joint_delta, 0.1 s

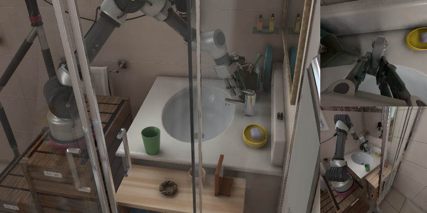R joints -40 37 100 -32 25 -91, 859 280 106, 42 6 -91, -32 -93 -21, 24. Camera 925 -1038 878, -25 80 -54, 96 25 -7

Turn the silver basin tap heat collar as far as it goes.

R496510480515506578495
